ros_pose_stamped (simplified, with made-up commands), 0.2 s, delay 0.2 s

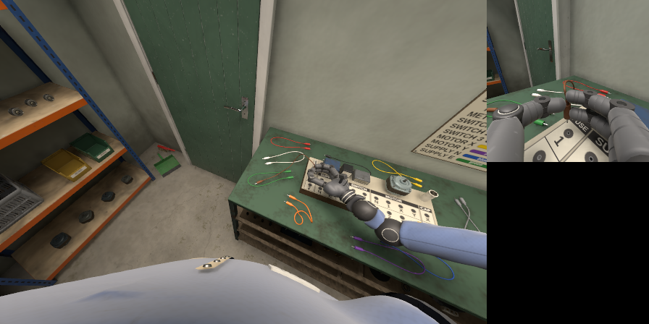R 654 -239 109, 79 58 -18, 58 -81 -6, 2, tips 0 -15 159, 15 6 161, -15 14 160. Base. Camera 128 6 753, 61 12 -79, 19 -98 -1
pose: {position: {x: 0.6539, y: -0.2390, z: 0.1089}, orientation: {x: -0.737, y: -0.216, z: -0.602, w: 0.218}}
gripper: {position: 0.0020}
thumb: {thumb_x: 0.0000, thumb_y: -0.0148, thumb_z: 0.1593}
index: {index_x: 0.0152, index_y: 0.0059, index_z: 0.1606}
middle: {middle_x: -0.0152, middle_y: 0.0135, middle_z: 0.1605}
base: {forward: 0.0000, left: 0.0000, turn_left: 0.000}

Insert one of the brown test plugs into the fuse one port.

pose: {position: {x: 0.6422, y: -0.2519, z: 0.1010}, orientation: {x: -0.727, y: -0.204, z: -0.615, w: 0.227}}
gripper: {position: 0.0002}
thumb: {thumb_x: 0.0000, thumb_y: -0.0105, thumb_z: 0.1570}
index: {index_x: 0.0152, index_y: 0.0026, index_z: 0.1592}
middle: {middle_x: -0.0152, middle_y: 0.0096, middle_z: 0.1585}
